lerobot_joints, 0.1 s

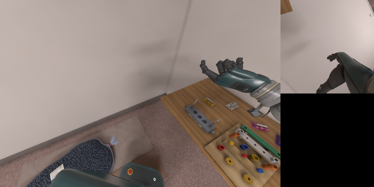R joints 77 94 -72 129 0 9 -13, 498 -229 381, 96 15 22, -11 97 -20, 96, tips 15 -12 123, 23 106 124, 6 106 125, -10 40 66, -21 39 59. Torso joints 629. Base. Head 13 49. Camera 113 -10 574, 65 17 -75, 23 -97 -2
{"j1.pos": 76.6, "j2.pos": 93.8, "j3.pos": -72.4, "j4.pos": 129.4, "j5.pos": -0.3, "j6.pos": 9.3, "j7.pos": -13.5, "grip.pos": 100, "thumb_x.pos": 15.1, "thumb_y.pos": -12.3, "thumb_z.pos": 123.0, "index_x.pos": 23.2, "index_y.pos": 105.6, "index_z.pos": 124.3, "middle_x.pos": 5.9, "middle_y.pos": 106.3, "middle_z.pos": 125.3, "ring_x.pos": -9.8, "ring_y.pos": 39.9, "ring_z.pos": 66.2, "little_x.pos": -21.1, "little_y.pos": 39.3, "little_z.pos": 59.4, "t1.pos": 628.9, "forward.pos": 0.0, "left.pos": 0.0, "turn_left.pos": 0.0, "pan.pos": 13.3, "tilt.pos": 49.0}

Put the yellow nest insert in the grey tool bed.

{"j1.pos": 81.6, "j2.pos": 101.9, "j3.pos": -79.4, "j4.pos": 132.2, "j5.pos": 21.1, "j6.pos": -3.3, "j7.pos": -7.9, "grip.pos": 100, "thumb_x.pos": 14.9, "thumb_y.pos": -12.0, "thumb_z.pos": 123.1, "index_x.pos": 23.1, "index_y.pos": 105.7, "index_z.pos": 124.2, "middle_x.pos": 6.0, "middle_y.pos": 106.3, "middle_z.pos": 125.3, "ring_x.pos": -9.9, "ring_y.pos": 39.9, "ring_z.pos": 66.1, "little_x.pos": -21.0, "little_y.pos": 38.7, "little_z.pos": 60.2, "t1.pos": 628.9, "forward.pos": -0.1, "left.pos": 0.1, "turn_left.pos": 0.0, "pan.pos": 13.3, "tilt.pos": 49.0}
